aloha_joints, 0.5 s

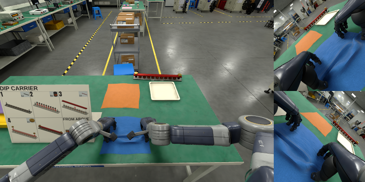R joints 34 67 -110 111 23 -71 84, 430 -40 15, 2 4 -100, 98 18 2, 60, tips 14 2 124, 21 72 125, 5 82 126, -13 73 122, -27 74 109. L joints 70 46 -104 116 26 -66 35, 428 138 15, 0 -4 -100, -96 28 -1, 68, tips 15 -2 125, 21 -75 126, 4 -95 125, -12 -74 122, -28 -75 109. Torso joints 526. Base. Head 0 43. Camera 114 1 613, 73 0 -68, 0 -100 0
[1.221, 0.800, -1.815, 2.026, 0.452, -1.148, 0.615, 0.71, 0.015, -0.002, 0.125, 0.021, -0.075, 0.126, 0.004, -0.095, 0.125, -0.012, -0.074, 0.122, -0.028, -0.075, 0.109, 0.591, 1.169, -1.921, 1.940, 0.396, -1.245, 1.460, 0.62, 0.014, 0.002, 0.124, 0.021, 0.072, 0.125, 0.005, 0.082, 0.126, -0.013, 0.073, 0.122, -0.027, 0.074, 0.109, 0.526, 0.000, 0.000, 0.000, 0.000, 0.749]

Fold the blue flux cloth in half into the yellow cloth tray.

[1.218, 0.799, -1.815, 2.019, 0.455, -1.147, 0.613, 0.53, 0.015, -0.017, 0.124, 0.021, -0.073, 0.125, 0.004, -0.091, 0.125, -0.012, -0.080, 0.122, -0.028, -0.082, 0.109, 0.592, 1.164, -1.928, 1.934, 0.392, -1.242, 1.463, 0.40, 0.016, 0.017, 0.124, 0.021, 0.067, 0.124, 0.004, 0.078, 0.125, -0.013, 0.071, 0.122, -0.028, 0.073, 0.109, 0.526, 0.000, 0.000, 0.000, 0.002, 0.750]
